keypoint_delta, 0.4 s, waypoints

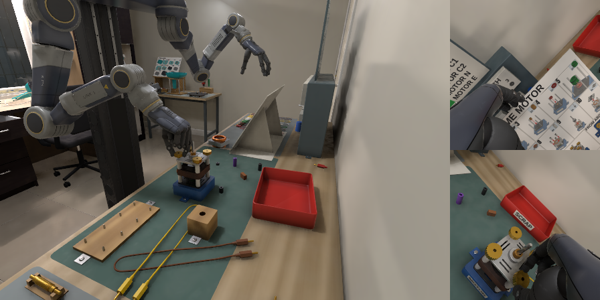R -132 264 605, 0 100 0, 99 0 -12, 8, tips 15 31 124, 16 63 125, 6 44 65, -10 41 58, -21 40 52. L 131 69 1077, 0 100 0, -81 0 58, 96, tips 15 12 123, 21 -106 124, 4 -106 125, -13 -107 122, -28 -104 102. Base. Camera 1202, 1 39 92, 100 -2 0

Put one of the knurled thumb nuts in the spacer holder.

R500498499507500500492500503t502517494i503482494m500501498r499501499l500500499 L500500500 B500500500
